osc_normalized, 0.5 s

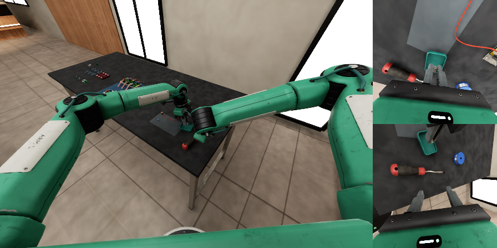R 540 -126 109, 49 -21 -85, 68 -51 52, 60. L 677 -39 46, -6 -16 -98, 92 -39 1, 11. Camera 137 -7 582, 70 -5 -71, -7 -100 0

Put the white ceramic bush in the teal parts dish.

[0.000, 0.000, 0.000, 0.000, 0.000, 0.000, -0.08, 0.005, 0.012, -0.146, 0.000, 0.000, 0.000, 1.00]
